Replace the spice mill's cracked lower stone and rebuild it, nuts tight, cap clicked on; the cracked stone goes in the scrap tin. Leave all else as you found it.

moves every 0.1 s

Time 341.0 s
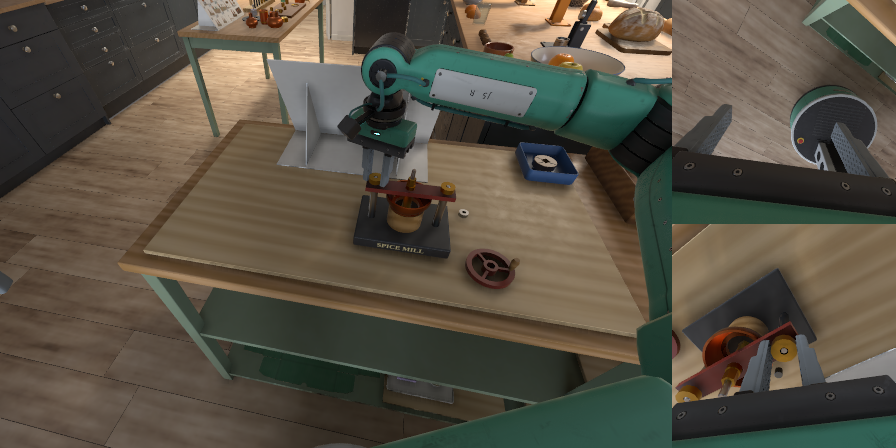C546 R519599377500600500419500559027e605551342 L377590305500600499598500521110e339556224

R501500499501555500500
R502500499500555500500
R502500499500555500500e499496500
R502499499501555500500
R502499499501556500500
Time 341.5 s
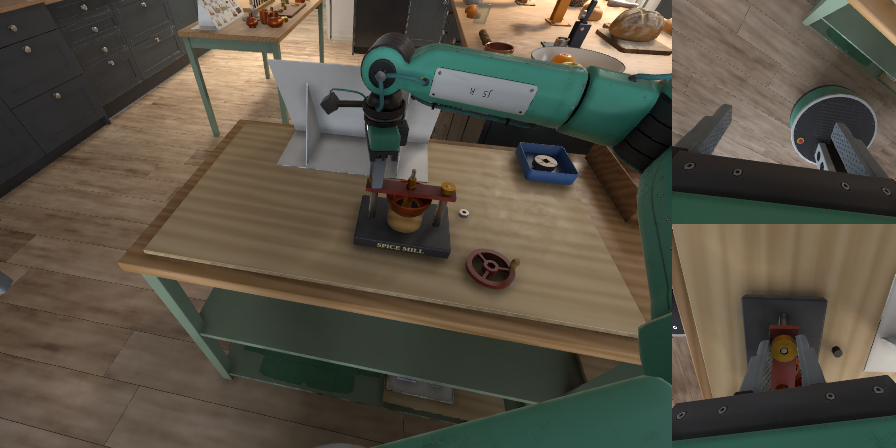C546 R519599377501600500497500600027e605549341 L378590305500600499598500521110e339556224

R502499499501555500500
R501499499501555500500
R501499498501555500500e499496500
R501499498501556500500
R501499498501555500500
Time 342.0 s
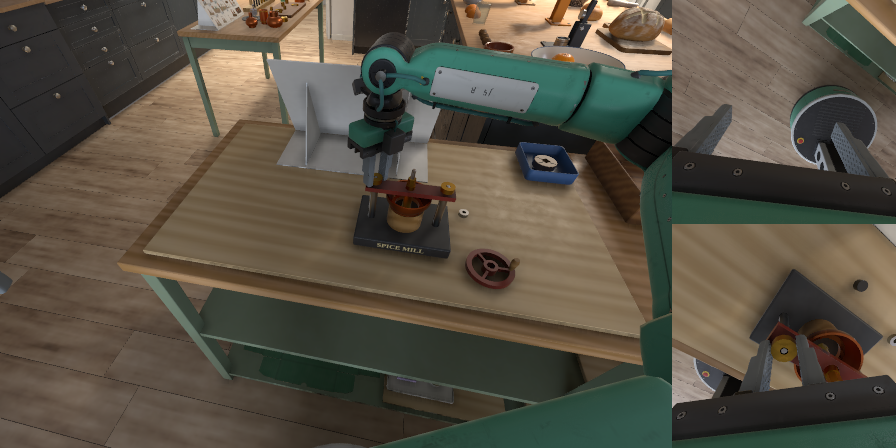C546 R519599377500600500583500556027e605548341 L377590305500600499598500521110e339556224

R501499498500555500500e498494500
R501499498500555500500
R501499498500556500500
R501499498500556500500
R501499498500555500500
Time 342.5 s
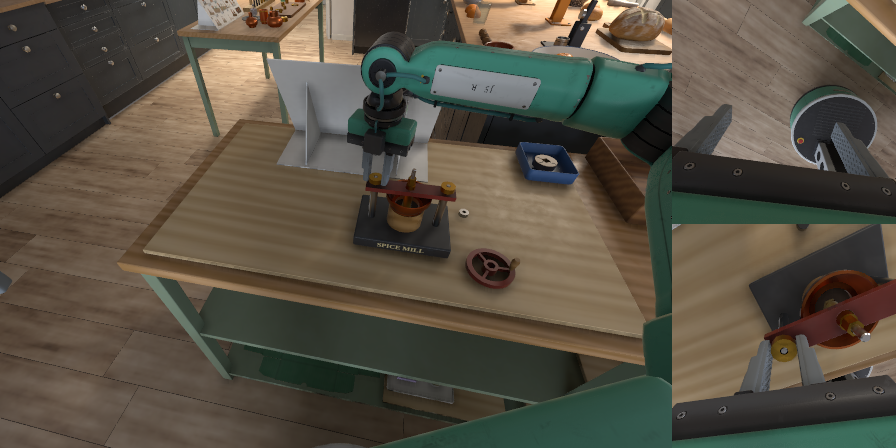C546 R519599377501600500591500459027e605545341 L377589305500600499598500521110e339556224

R501499498500555500500
R501499498501555501500e498495500
R501499498501554500500
R500499498500544500500
R500499499500532501500
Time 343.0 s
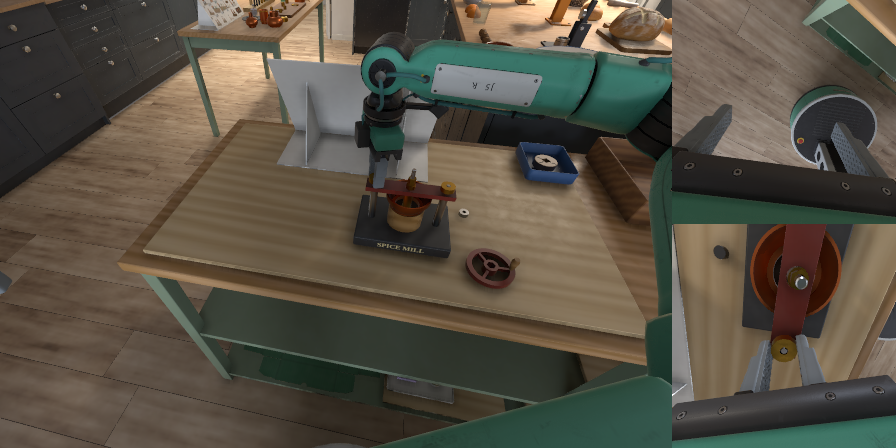C546 R519599377501600500511500401027e605543341 L377589305500600499598500521110e339556224

R500499499500517501500
R500499499500506500500
hold
hold
R501499499500488500517
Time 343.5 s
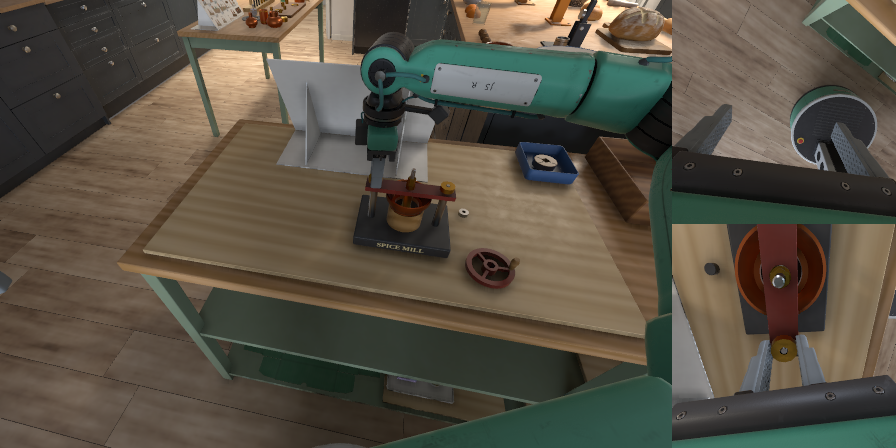C546 R519599377501600500495500400027e604543341 L377589305500600499598500521110e338556224

R501499499500475500500
R501499499500460500500
R500499499500450500500e499502501
R501500499500445500500
R501499499500444500500
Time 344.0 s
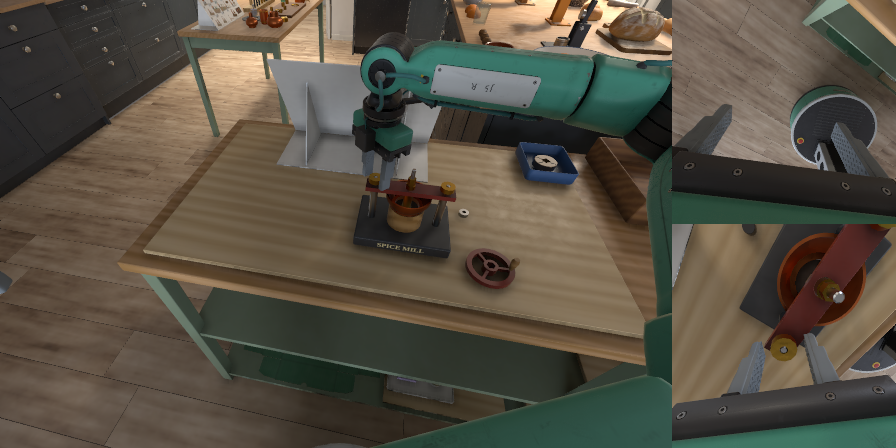C546 R519599377501600500563500422044e605545341 L377590305500600499598500521110e339556224

R501500499500443500500
R501499499500443500500
R501499499500443500500e499503501
R501499499500444500500
R501499499500443500500
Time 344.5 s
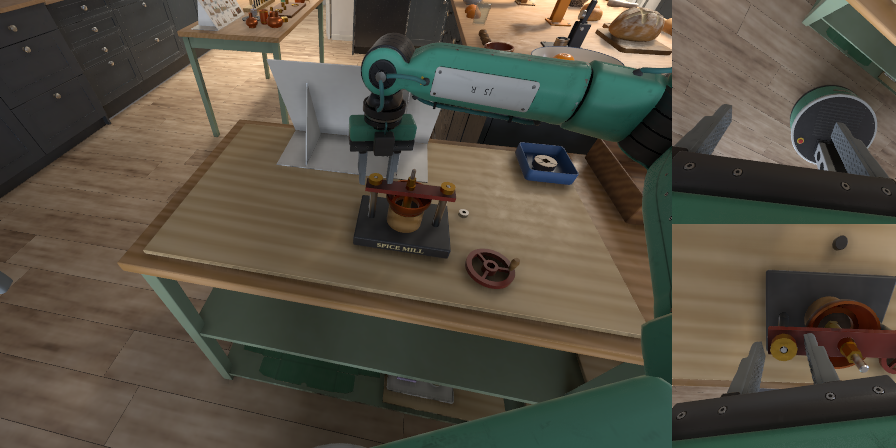C546 R519599377500600500599499515044e605547341 L377590305500600499598500521110e339556224

R501500499500443500500
R501500500500443500500e498501501
R501499500500443500500
R501498499500444500500
R501500499500444500500
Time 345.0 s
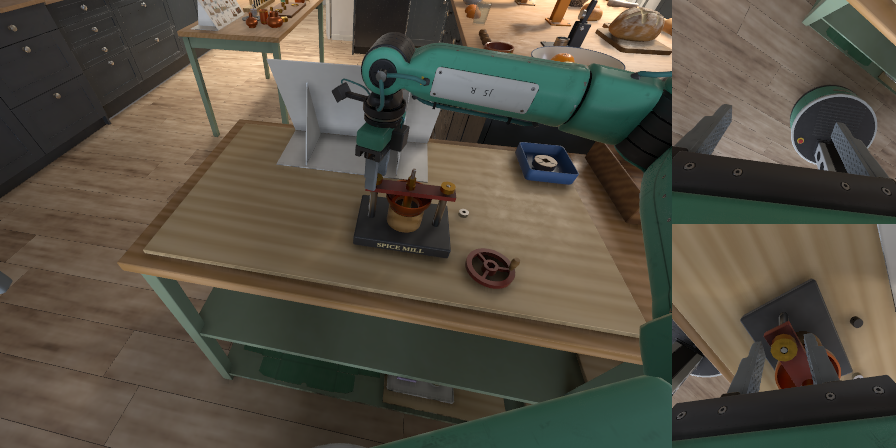C546 R519599377500600500547500588044e605549341 L377590305500600499598500521110e339556224

R501500499500443500500
R501499499500443500500
R501499499500443500500e498501501
R501499499500444500500
R501499499500444500500
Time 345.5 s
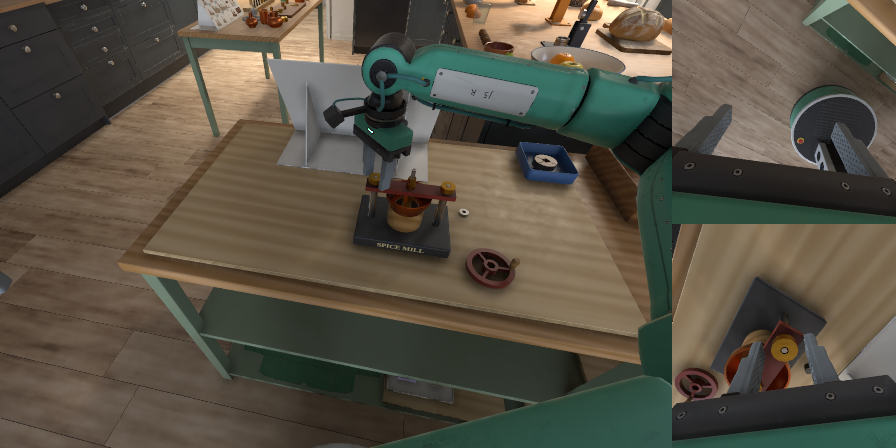C546 R519599377500600500439500580044e605550341 L377589305500600499598500521110e339556224

R501500499500443500500
R501499500500443499500
R501499499500443499500e498500501
R501499499500443500500
R501499499500446500500
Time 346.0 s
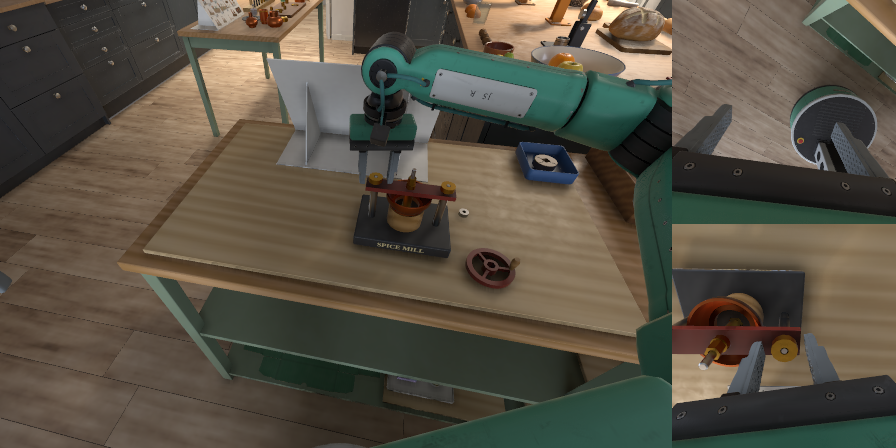C546 R519599377500600500401500488044e605552342 L377589305500600499598500521110e339556224

R501500499500455500500
R501500499500469500460
R501499499500493500460
R501499499500516500460
R501499500500535500490e497495501
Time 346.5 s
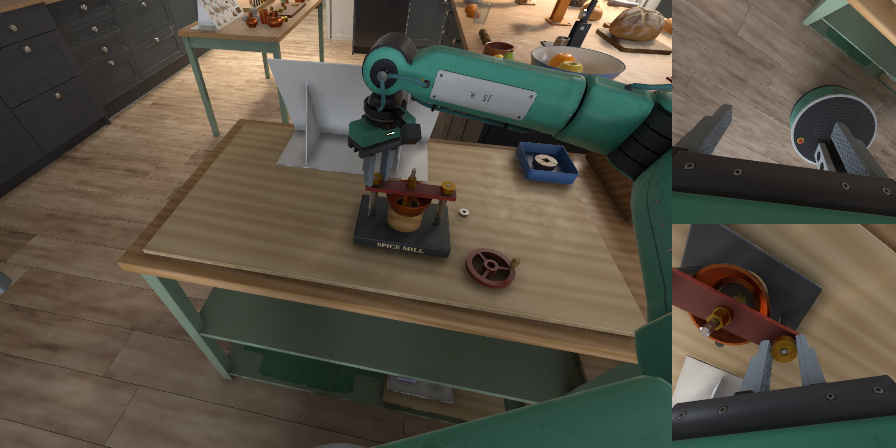C546 R519599377500600500411500455027e605553342 L377589305500600499598500521110e339556224

R501499500500547500490
R501499500500552500490
R501499500500553500500
R501499500500553500500
R501499500501553500500
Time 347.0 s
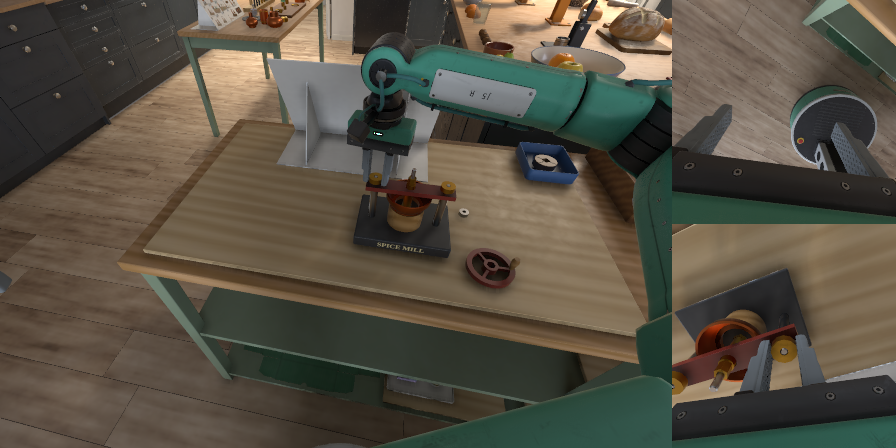C546 R519599377500600500410500543027e605551342 L377589305500600499598500521110e339556224

R502499500501552500500e499495500
R502499499500552500500
R502499499500553500500
R502499499501553500500
R502499499501553500500
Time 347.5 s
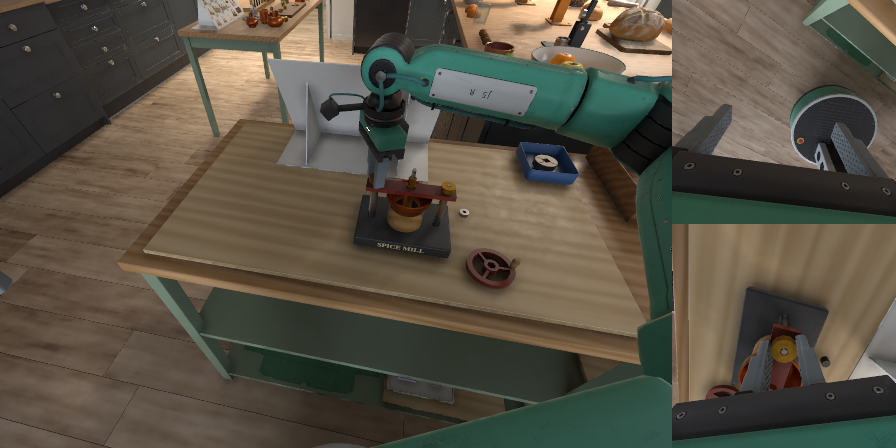C546 R519599377500600500483500599027e605550341 L378589305500600499598500521110e339556224

R502499499501553500500e499496500
R502499499500553500500
R502499498500553500500
R502499498501552500500
R502499498501551500500e501495499
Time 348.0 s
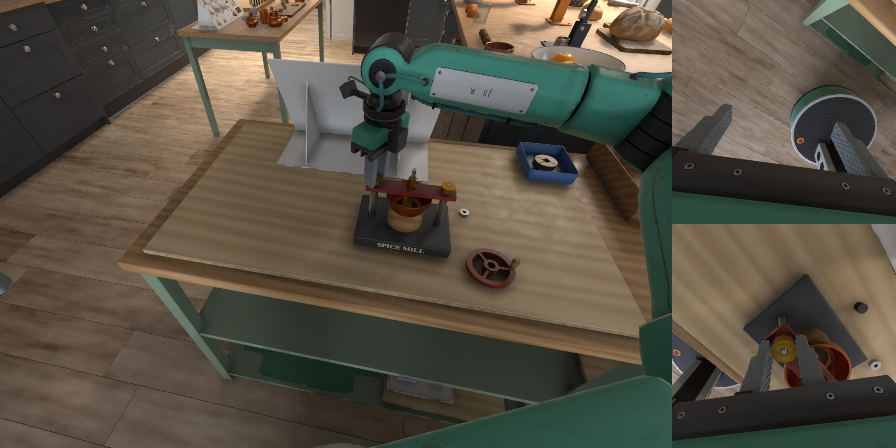C546 R519599377500600500571500570027e605549341 L378589305500600499598500521110e339556224

R502499498500546500500
R502499498500540500500
R501499499500532500500
R501499499500526500500
R501499499500523500500
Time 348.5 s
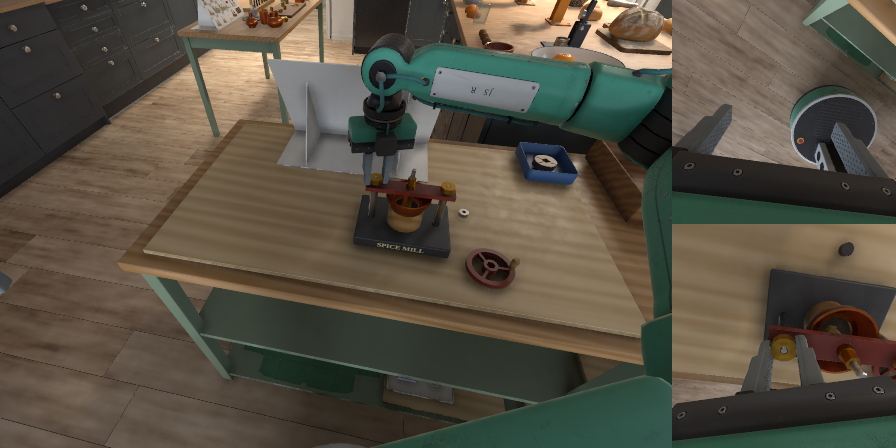C546 R519600377500600500599500510025e605547341 L377589305500600499598500521110e339556224

R501499499500523500500
R501499499500523500500
R501499499500523500500
R501499499501523500500e499496500
R501499499501523500500
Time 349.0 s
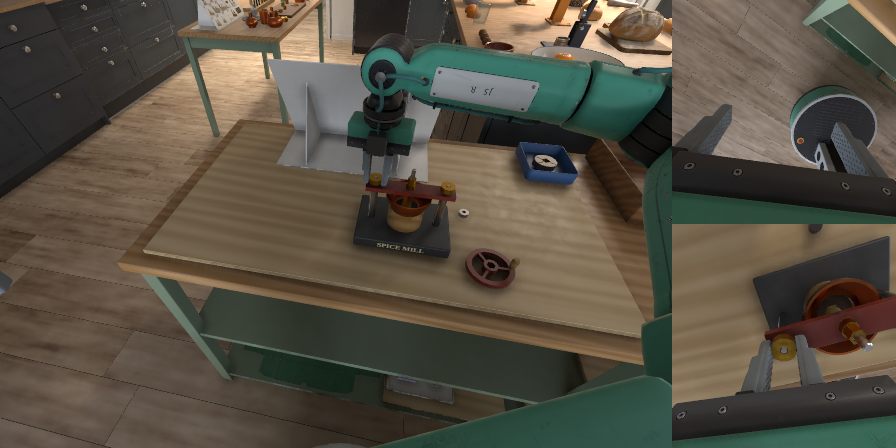C546 R519600377500600500595500468025e605547341 L377590305500600499598500521110e339556224

R501499499500522500500
R501499499500522500500
R501499499500523500500
R501499499500523500500
R501499499500522500500
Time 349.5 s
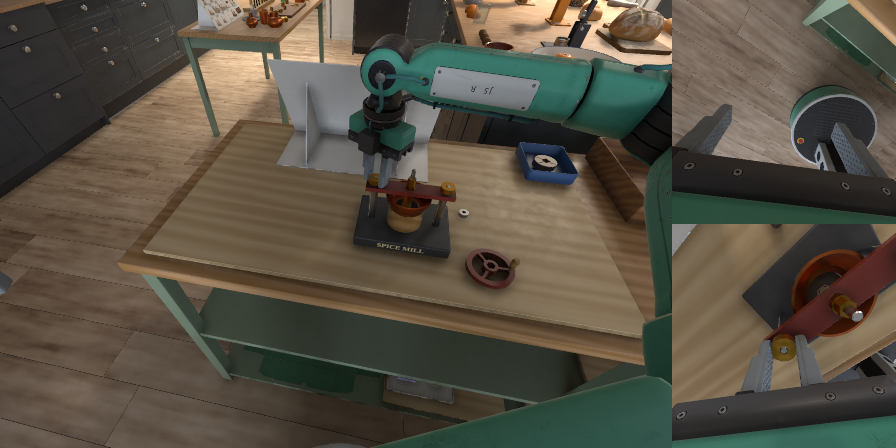C546 R519600377501600500576500435025e605546341 L377590305500600499598500521110e339556224

R501499499500522500500
R501499499500523500500
R501499499500523500500e499497500
R501499499501523500500
R501499499501522500500
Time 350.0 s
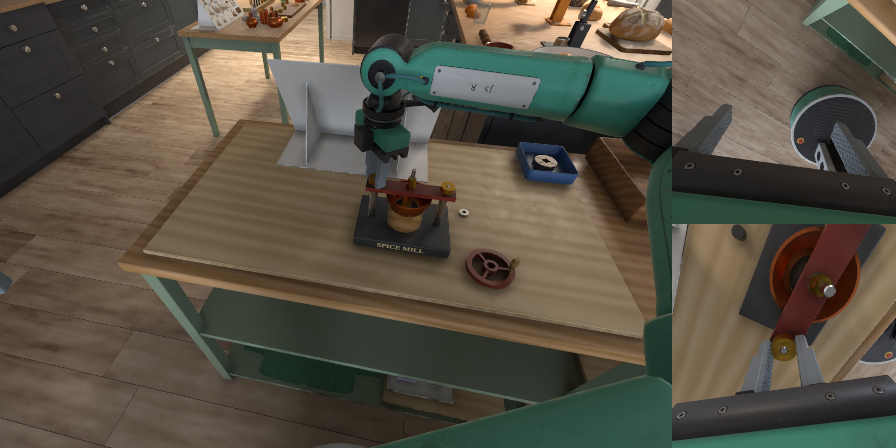C546 R519600377501600500544500410025e605545341 L377590305500600499598500521110e339556224

R501499499500500500500
hold
hold
hold
hold
R501499499500500500500
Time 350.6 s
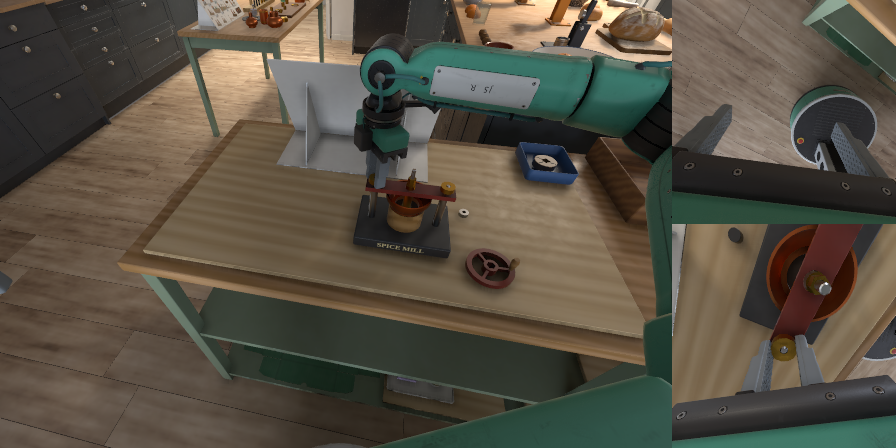C546 R519600377501600500540500408025e605545341 L377590305500600499598500521110e339556224

R501499499500505500500
R501499499500510500500
R501499499500514500500
R501499499500514500500
R501499499500510500500
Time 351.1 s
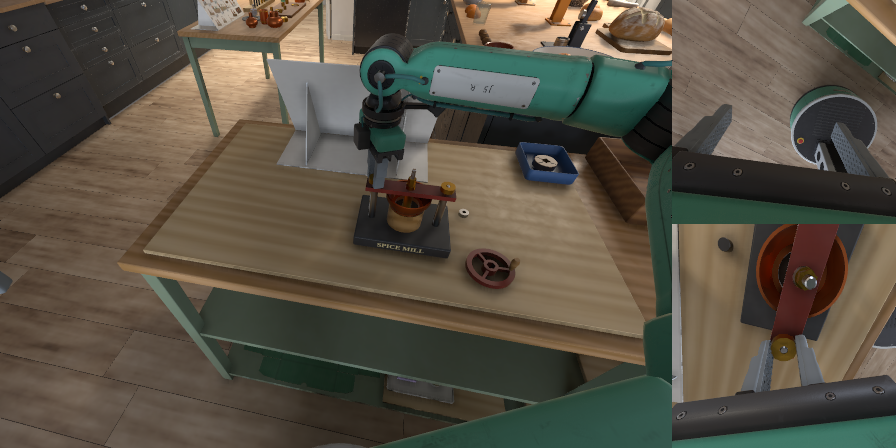C546 R519600377501600500524500403025e604545341 L377590305500600499598500521110e339556224

hold
hold
R501499499500502500515
hold
hold
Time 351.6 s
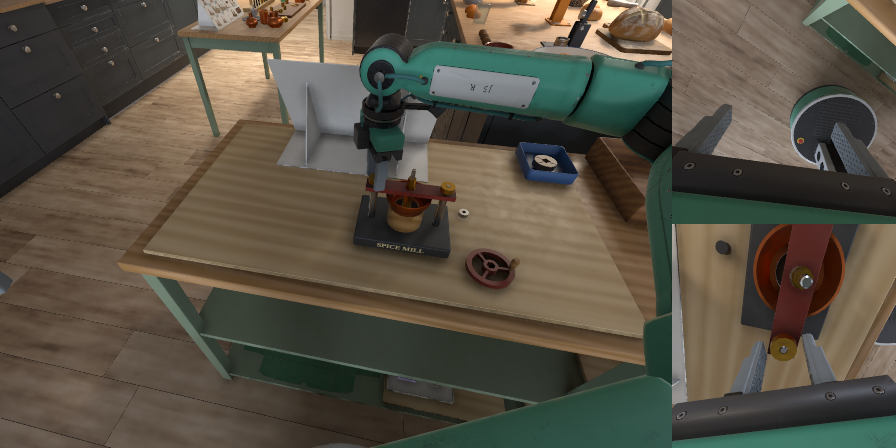C546 R519600377501600500522500402040e604545341 L377590305500600499598500521110e339556224

hold
hold
hold
R501493499500499501500
R502485499500497501500
R506472497500488500500
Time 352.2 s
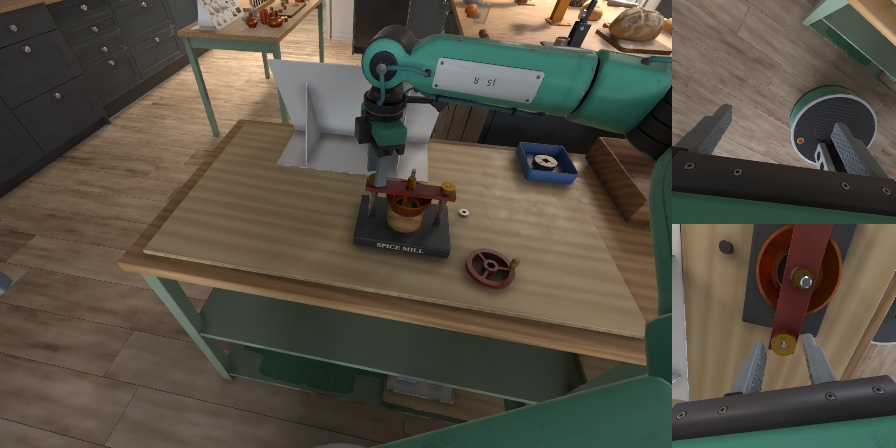C546 R519596377500600500525500403040e605544341 L377590305500600499598500521110e339556224

R511464493500477500504
R523469486500466500500
R535481481500459500513e530498482
R540495479500456500500e536505478
R539506479500455500516e534511478
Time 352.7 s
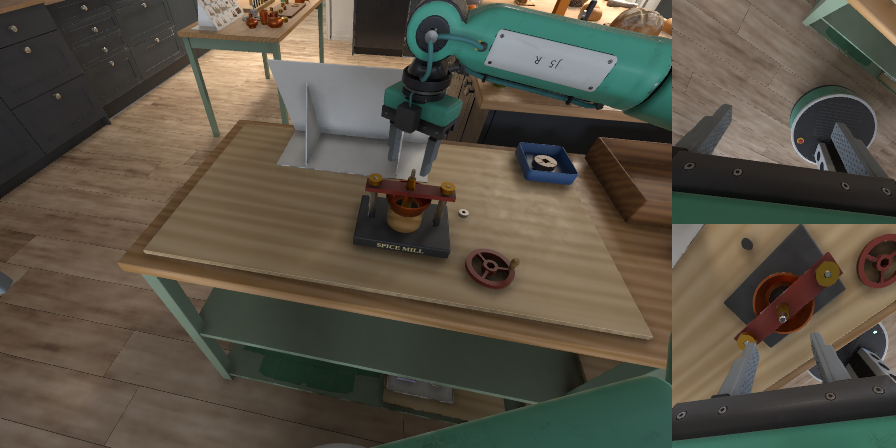C546 R532585370500600500575500434057e617541333 L377590305500600499598500521110e338556224

R536514480500454500500e532515478
R534516482500454500516e529515478
R532518483500454499500e527515478
R531520483499453499512e525516478
R530521483499453500500e524513476
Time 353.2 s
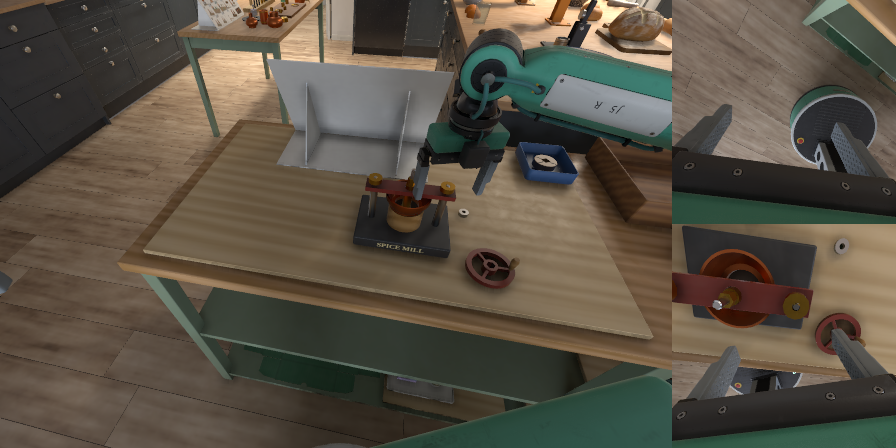C546 R551595360500600500598500521101e633549321 L377589306500600499598500521110e338556224

R530522483500454500505
R531524483500454500500
R531526482500454500500
R532528482500455500500
R533529482500458500500
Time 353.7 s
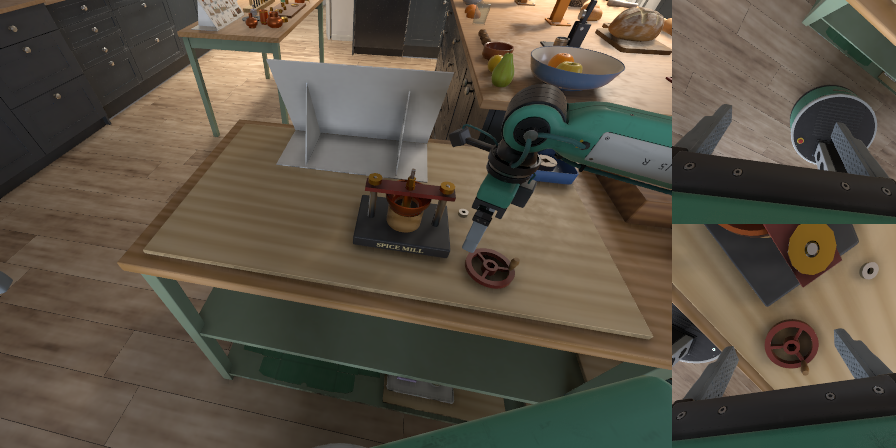C546 R567609351500600500550500586106e646557305 L377589306500600499598500521110e338556224

R529527484500466500500
R523524487500474499500
R515517491500483499500
R509510494500491500500
R504504497
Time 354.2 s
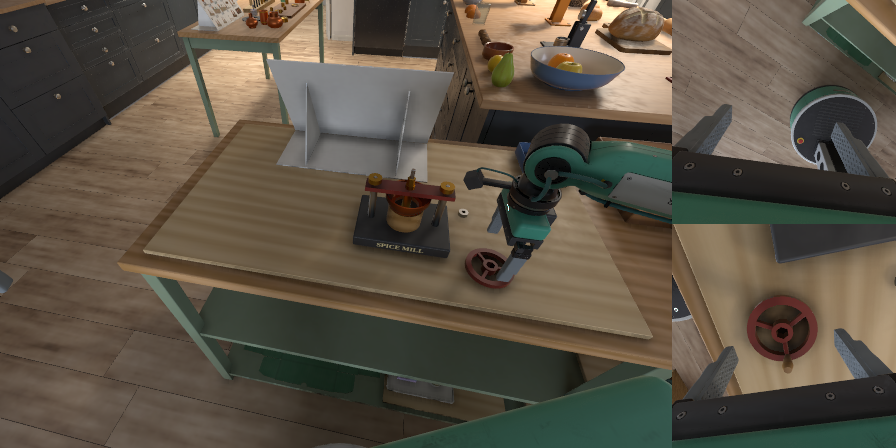C546 R576619346500600500517500599106e652560293 L377589306500600499598500521110e338556224

R501501499
R500500499500500500500
hold
R500500499
R500504499
R500511499
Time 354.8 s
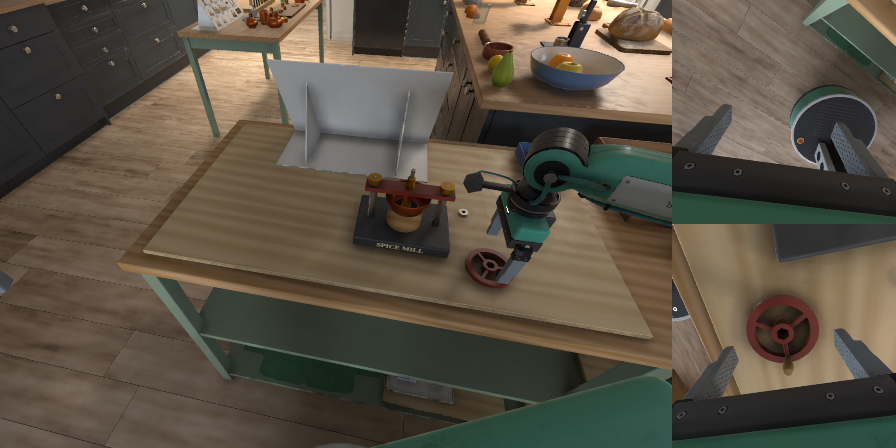C546 R576621346500600500517500599106e652560293 L377589306500600499598500521110e338556224

R499520499
R499524499
R499520498500501499500
R500513499
R500506499500500500500
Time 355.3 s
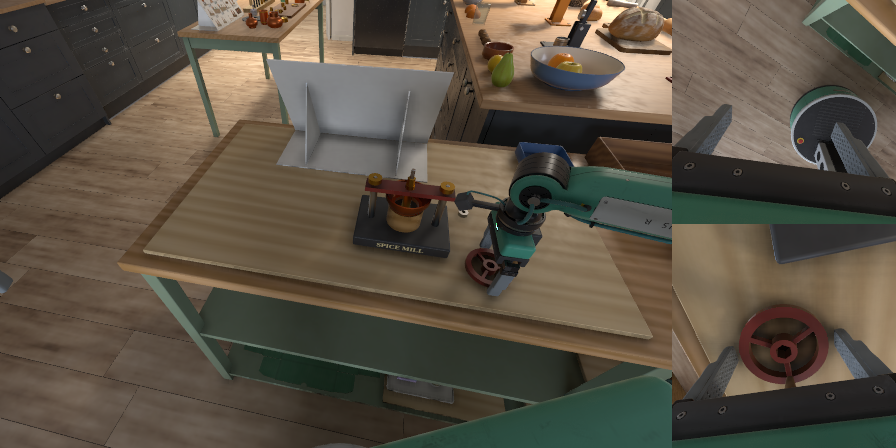C546 R576630346501600500518500598106e651562294 L377589306500600499598500521110e338556224

hold
hold
R500499499500500500460
R500499499500500500460
R500499499500500500460
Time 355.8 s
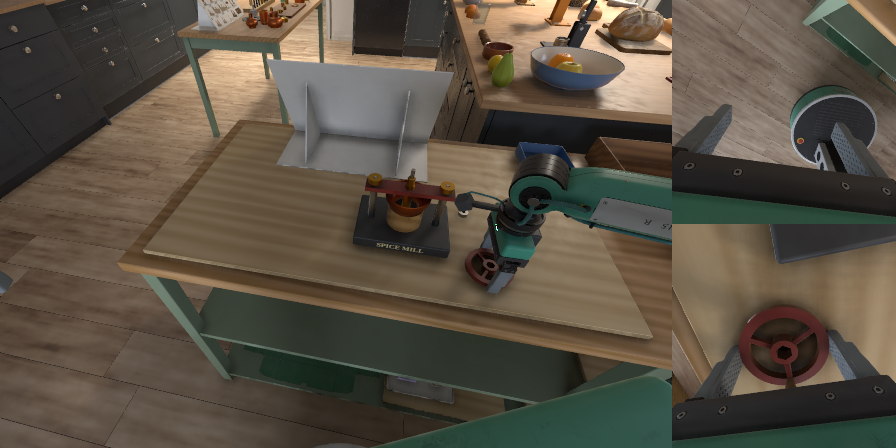C546 R576630346500600500518500598091e651562294 L377589306500600499598500521110e338556224

R500499499500500500490
R500499499500500500490
R500499499500500500490
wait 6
R499499499
hold
hold
hold
R500493499
R500486499
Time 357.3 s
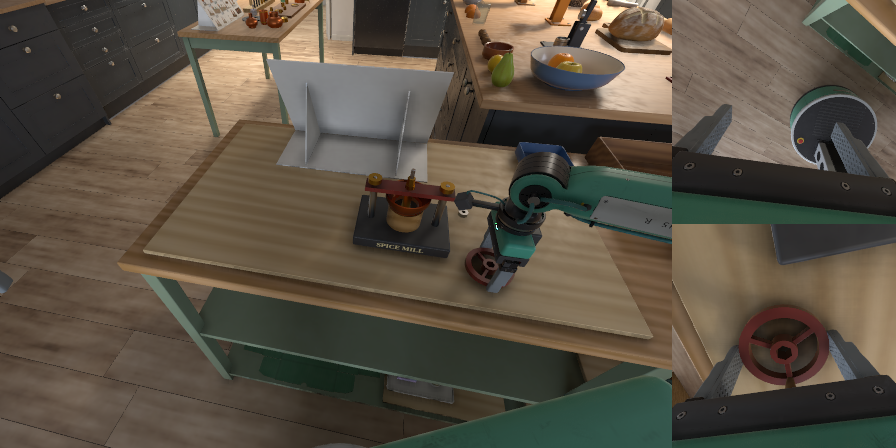C546 R576629346500600499518501598091e651562294 L377589306500600499598500521110e338556224

R498473500
R496461502e499490503 Le501500501
R492452505
R488448508
R482450511
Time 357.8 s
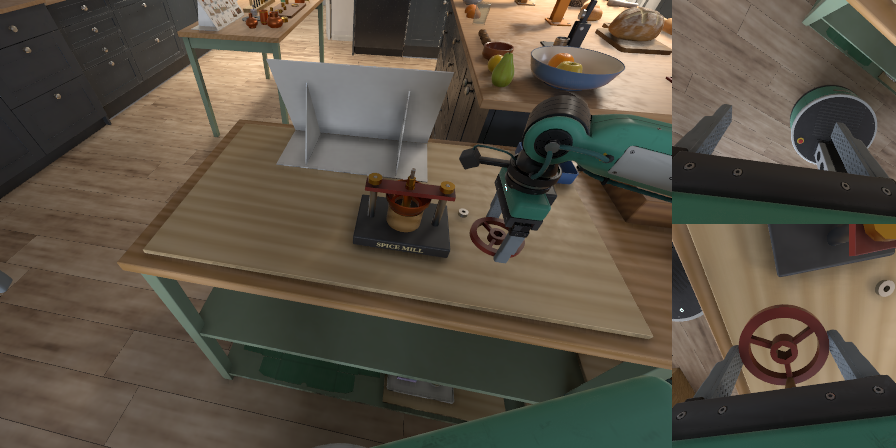C546 R571607349501600500518500598091e650557297 L377589306500600499598500521110e338556224

R477452515
R471457520
R467463523500499501500
R463470526e468482540
R460476527
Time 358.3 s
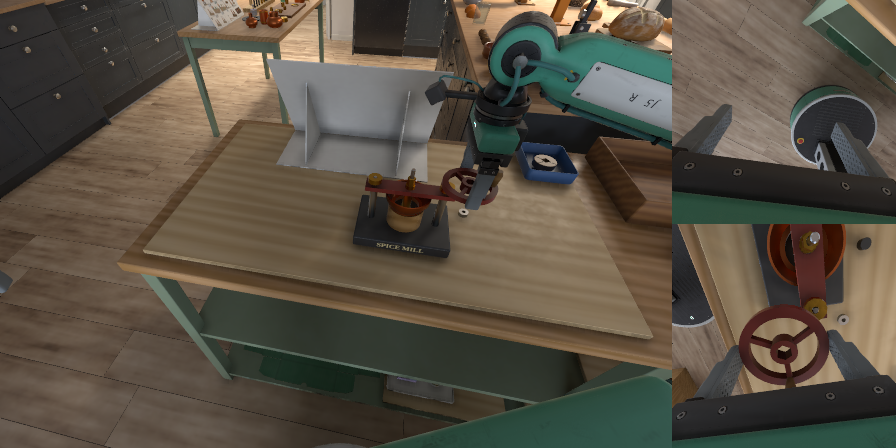C546 R555588361500600499517501599091e637550316 L377589306500600499598501521110e338556224

R459484528
R461491527
R466497523
R474502518501500500500
R485506511
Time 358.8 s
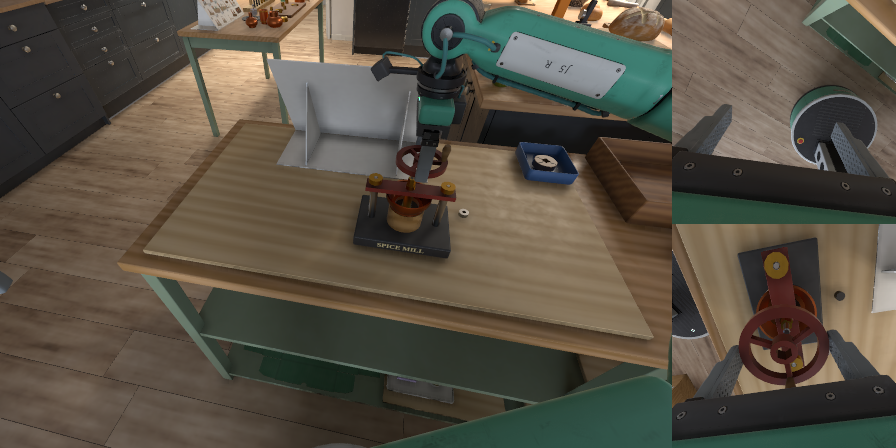C546 R538585372501600499517501599091e620546332 L377590305500600499598500521110e339556224

R493506505
R498503501
hold
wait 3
R501499499
R502499499
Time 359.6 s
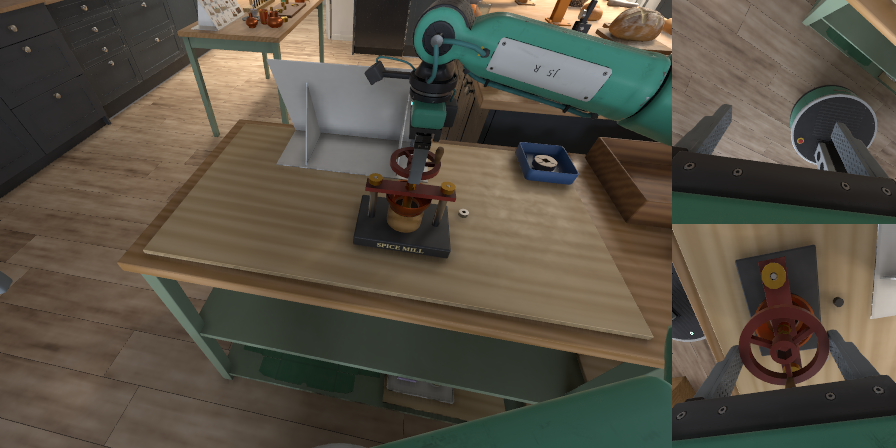C546 R536587374500600500517500599091e618546333 L377590305500600499598500521110e338556224

hold
hold
hold
R500504499
R501510499
R501512499
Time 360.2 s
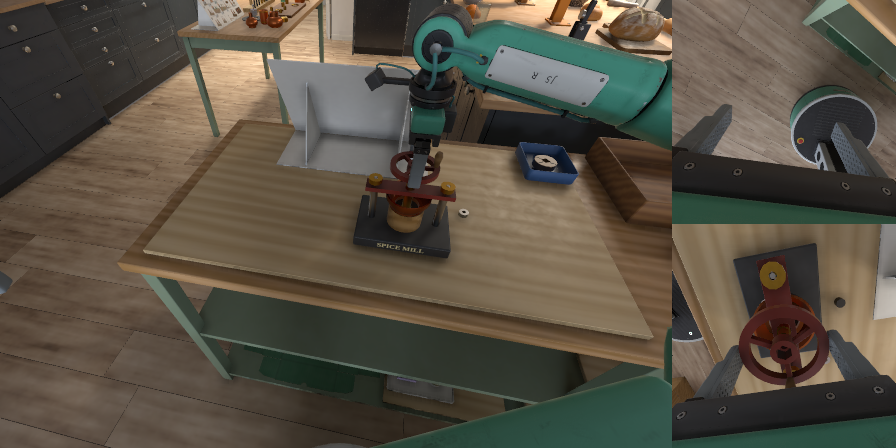C546 R536591374500600500517500599091e618548333 L377590305500600499598500521110e339556224

R501510499
R500505499
hold
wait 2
R501499498
R501501498
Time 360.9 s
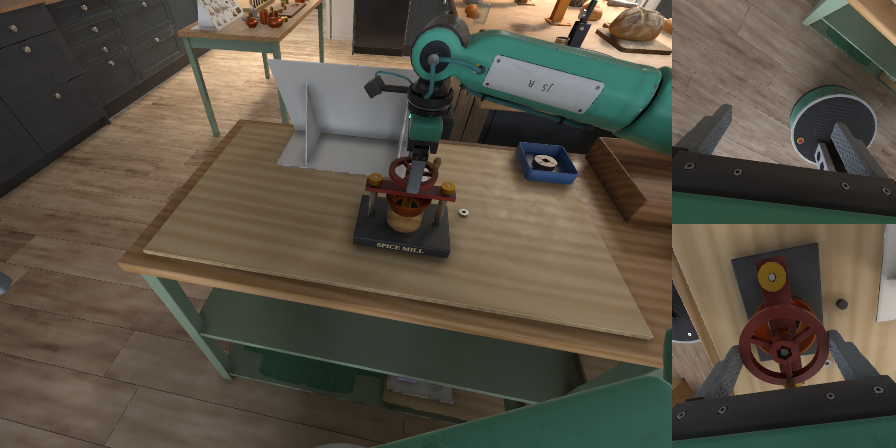C546 R536593374500600500517500599091e619549333 L377590305500600499598500521110e338556224

R501503499500499500500e500499500
R501504499e500499500
R500504499
R500504499
R501504499
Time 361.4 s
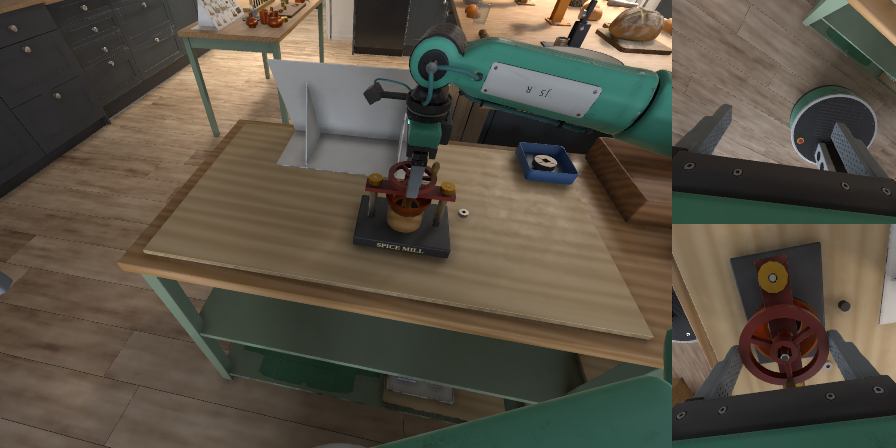C546 R536595374500600500516500599091e619549333 L377590305500600499598500521110e338556224

R501504499
R501505499
R501504499
R501502499
hold
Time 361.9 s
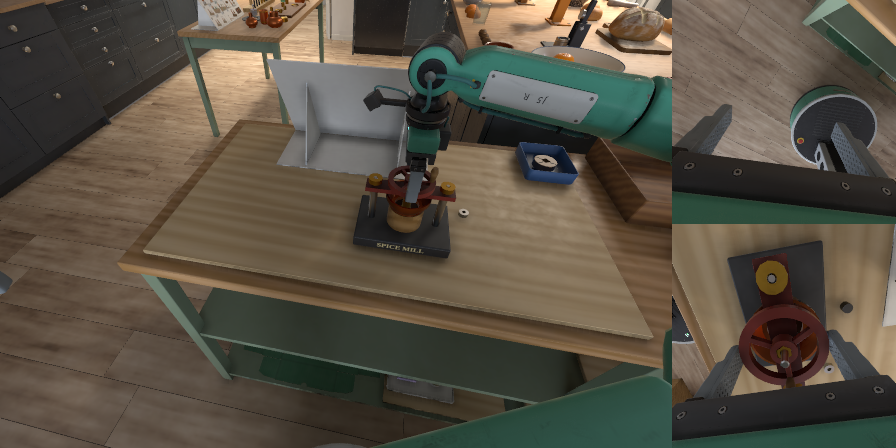C546 R536598374500600500516500599091e619550333 L377590305500600499598500521110e338556224

hold
R500500499500500500515
hold
hold
hold
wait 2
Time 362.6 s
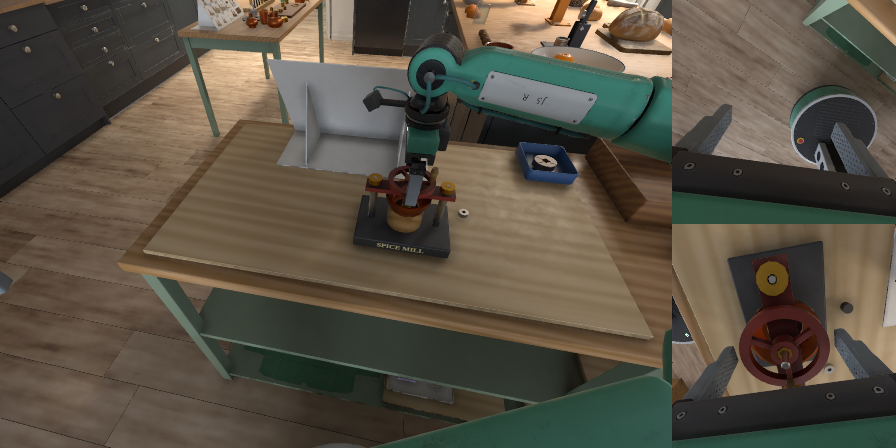C546 R536598374500600500516500599106e619550333 L377590305500600499598500521110e338556224

R501493499
R502486499
R505474501
R512465502500500500493
R526466507
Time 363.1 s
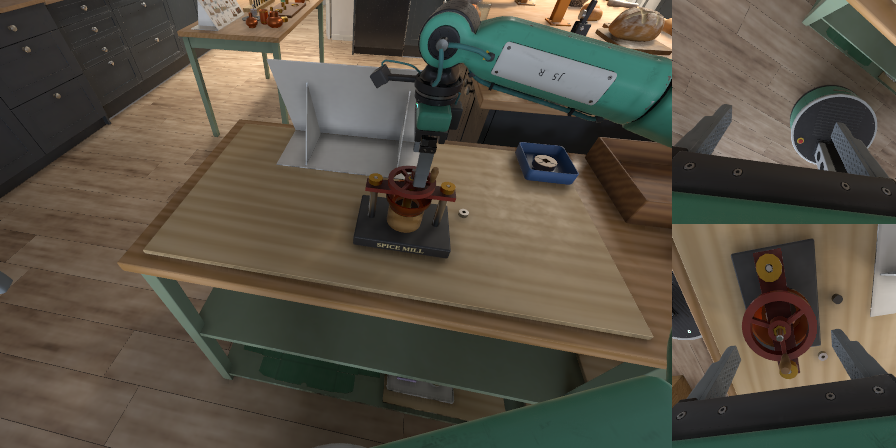C546 R538589374500600500516500599101e620547332 L377590305500600499598500521110e339556224

R540475511500501500475
R549493513e523502481
R551509514500500500472e523505480
R546525513500500500500
R540534512500501500482
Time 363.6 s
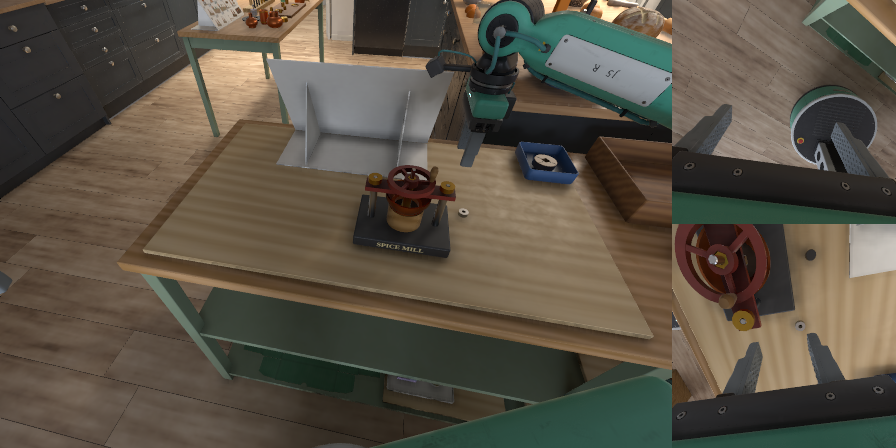C546 R563590382500600499517501599040e631548323 L377589305500600499598500521110e338556224

R532542509
R526547507
R519550504
R513548503
R507541501
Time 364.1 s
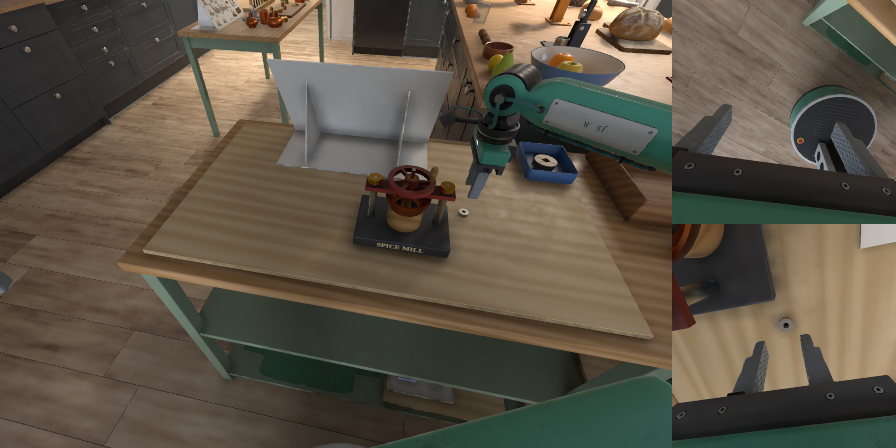C546 R573612386500600499518501598036e636557317 L377589306500600499598500521110e338556224

R504533500
R502522500e500504501
R500513499e499500502
R499505499
hold
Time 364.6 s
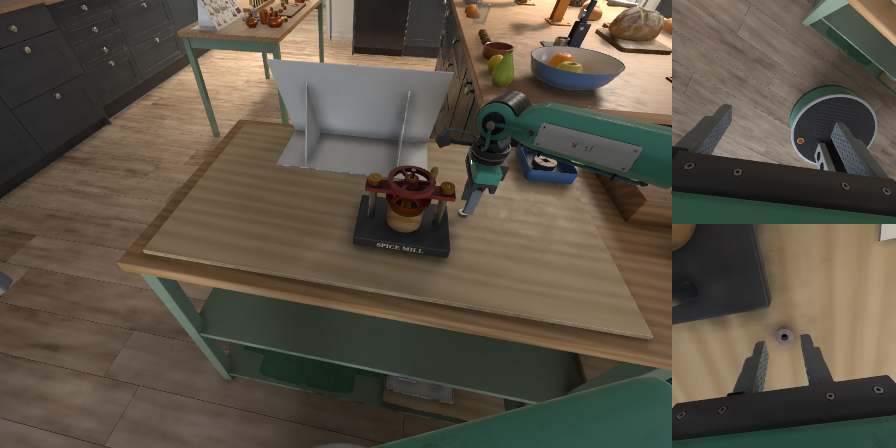C546 R574624386500600499518501598036e637560317 L377589305500600499598500521110e338556224

hold
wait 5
R500502499
R500506500
R500511500
R500514499
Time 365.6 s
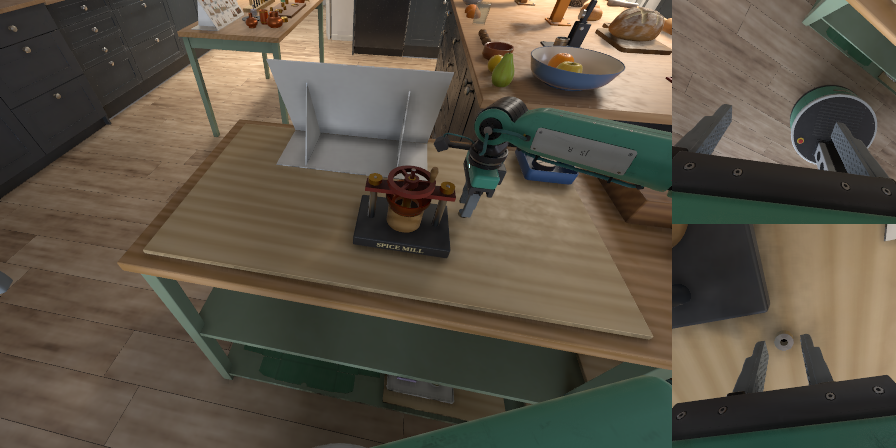C546 R574627386500600499518501598036e636561318 L377589306500600499598500521110e338556224

R500512499
R500508499
hold
hold
R500499499501500500464
